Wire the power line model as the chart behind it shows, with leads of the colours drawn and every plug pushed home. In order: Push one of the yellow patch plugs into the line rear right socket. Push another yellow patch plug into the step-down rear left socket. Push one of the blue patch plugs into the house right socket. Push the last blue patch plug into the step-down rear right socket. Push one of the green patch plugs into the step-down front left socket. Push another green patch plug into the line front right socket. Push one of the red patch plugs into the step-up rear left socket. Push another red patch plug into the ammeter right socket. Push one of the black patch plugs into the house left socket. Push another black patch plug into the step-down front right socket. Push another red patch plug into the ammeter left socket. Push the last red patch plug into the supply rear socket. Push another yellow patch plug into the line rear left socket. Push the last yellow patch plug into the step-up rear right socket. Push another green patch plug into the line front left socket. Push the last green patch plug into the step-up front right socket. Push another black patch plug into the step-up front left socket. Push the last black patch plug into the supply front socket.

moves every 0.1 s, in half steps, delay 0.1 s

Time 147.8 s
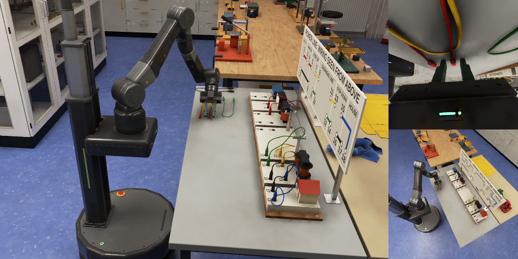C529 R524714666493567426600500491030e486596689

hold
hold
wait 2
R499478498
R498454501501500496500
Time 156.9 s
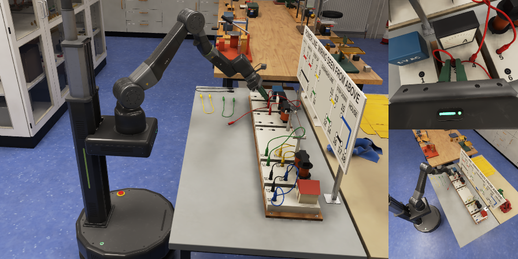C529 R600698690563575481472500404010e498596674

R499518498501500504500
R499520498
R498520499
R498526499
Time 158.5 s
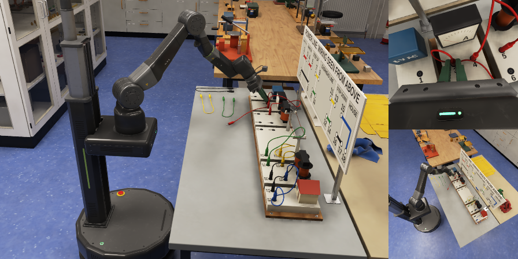C529 R600700690561578483472500404010e499598674

R498522499498500494500
R498522499499500496500
R498522499500500500500
hold
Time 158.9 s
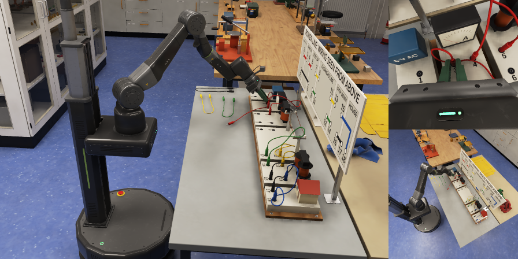C529 R600701690565574481472500404010e499598674

hold
R499508498501500504500
R499498498501500504510
R499494498501500502509
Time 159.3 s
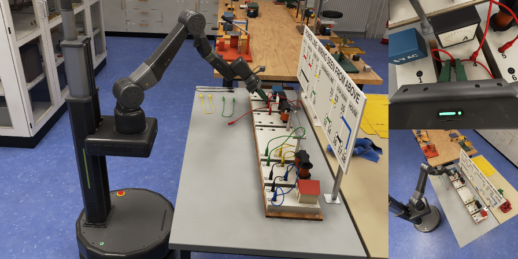C529 R600700690565574481472500404010e499598674

hold
hold
R498500499
R498508499
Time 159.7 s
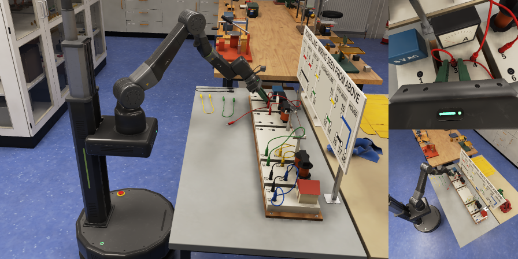C529 R600700690564574481472500404019e499597674

R499516496
R505514495
R509506495
R511500495
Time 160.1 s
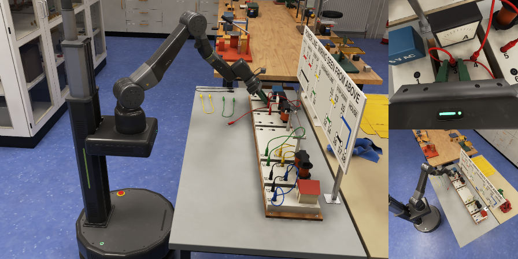C529 R601703689564574481472500404019e500599674

R513498494
R513498494
R511498495
R507498496
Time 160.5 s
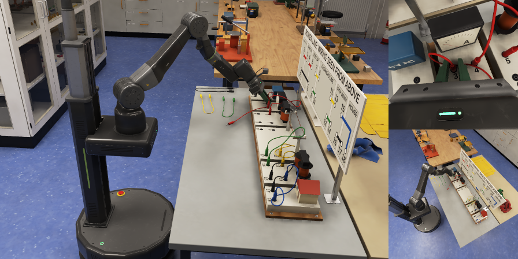C529 R604703688564574481472500404019e502600674

hold
hold
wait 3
R498496499500500500481
hold
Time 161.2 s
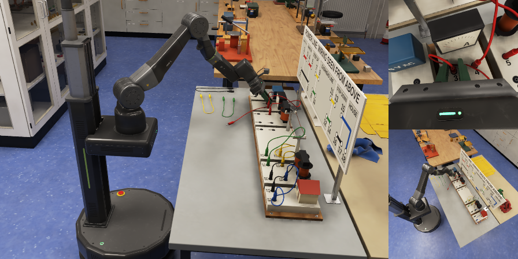C529 R605703688564574481472500404019e502601674

R498496499
hold
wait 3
R499502498
R499508498
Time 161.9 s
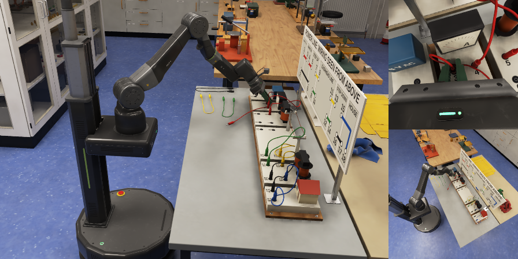C529 R605703688564574481472500404011e502600674

R499512498501500502500
R499518498
R499520498
R499520498501500502500
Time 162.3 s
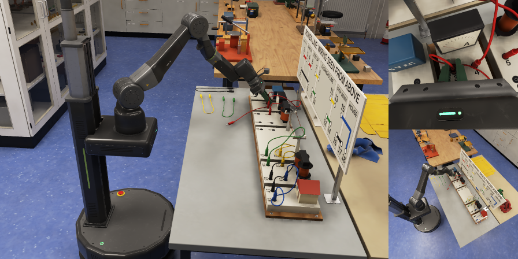C529 R605703688564575481472500404011e503601674

hold
hold
R499508498501500502500
R498498499500500500510
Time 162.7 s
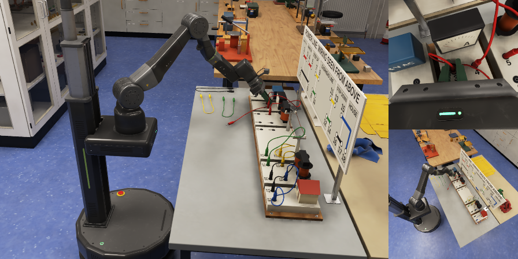C529 R605703688564575481472500404011e503601674

R498496499499500498508
hold
hold
hold
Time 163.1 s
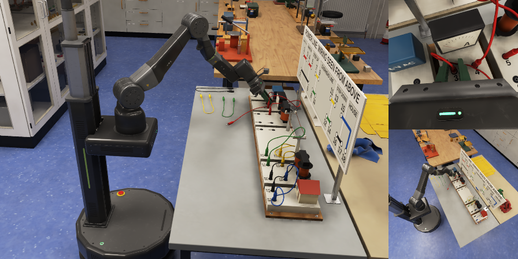C529 R605703688564574481472499404019e502601674

R492492500
R484486502
R480482504
R482486501
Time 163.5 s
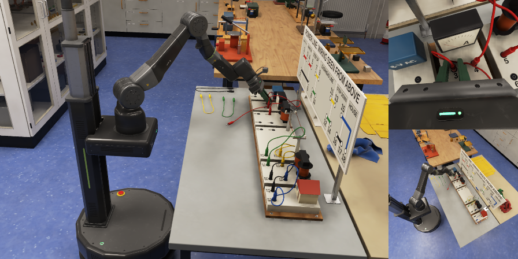C529 R603701689564574481472500404019e501599674

R488492501
hold
hold
R498498499502500499481
hold
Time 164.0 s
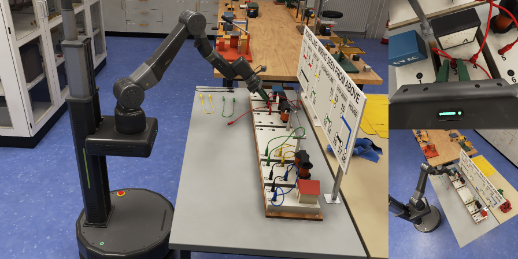C529 R601700689564574481472500404019e499598674

R497498497500500500500
hold
hold
R499504498501500502500
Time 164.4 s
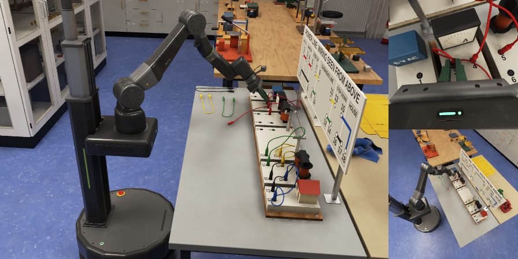C529 R601700689565574481472500404010e499597674

R499508498
R499514498501500502500
R499518498
R499516498
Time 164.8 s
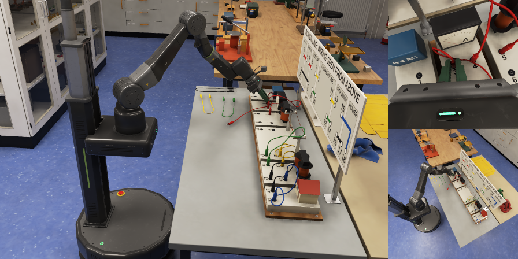C529 R601701689564574481472500404010e500598674

R499520498501500504500
hold
hold
R498510499
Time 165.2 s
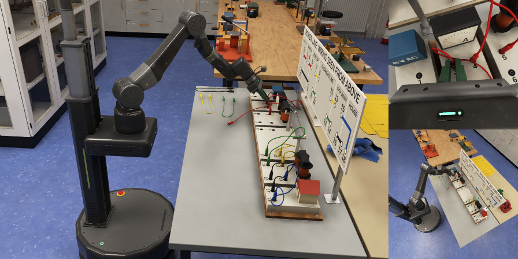C529 R601701689564574481472500404010e500598674

R498500499501500504520
R498498499
hold
hold
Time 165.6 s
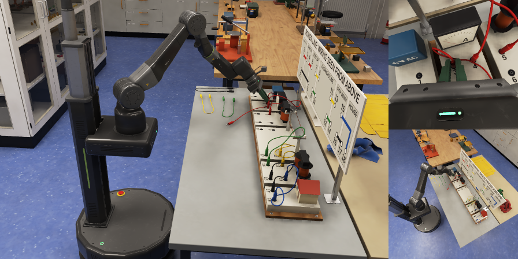C529 R601701689563575481472500404022e500598674

hold
R497496497
R495492497
R488476501
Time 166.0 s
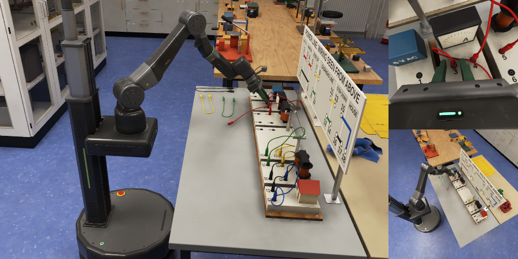C529 R601701689563575482472500404030e499598674

R478454502501498498500
R463428496
R448410484498500501500
R433404463491498507500
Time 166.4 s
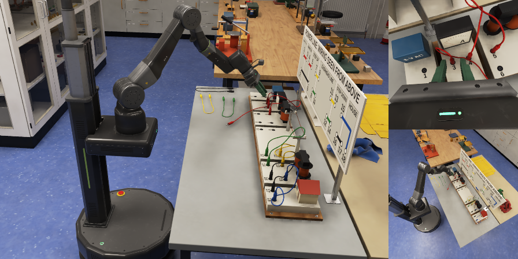C529 R595689689564575482473501404030e493591672

R420414440481494514500
R410438424470490527500
R406462419461484538500
R412488425461482546500
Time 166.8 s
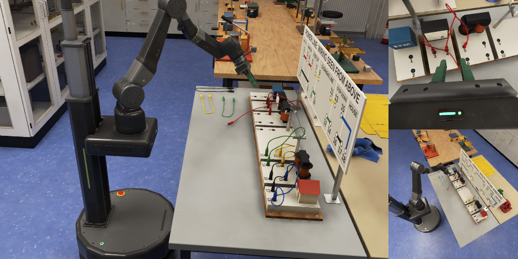C529 R576673674552581472482478404030e475576663

R420510431464480550500
R434528442469480552500
R444538449474480555500
R455546459479480558500
